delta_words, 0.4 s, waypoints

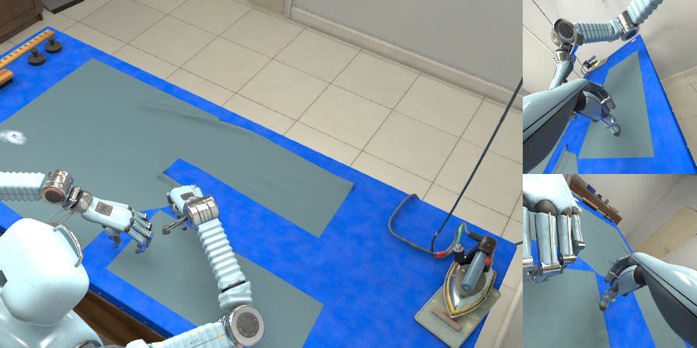R -151 1375 1114, 2 100 -3, -38 4 93, 47, tips 16 57 128, 25 120 127, 6 120 127, -11 121 122, -27 124 106. L -284 1384 1018, 3 100 0, -99 3 14, 46, tips 16 -58 128, 25 -120 127, 6 -121 127, -11 -121 122, -28 -124 106. Camera 1478, 4 73 68, 100 -5 0

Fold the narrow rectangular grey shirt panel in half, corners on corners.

R left 45 down 45 away 56 ccw 9 close 1t500499500i500500500m500500500r500499500l500500500 L left 14 down 38 near 10 cw 11 close 1t500500499i500500500m500500500r500501500l500499500
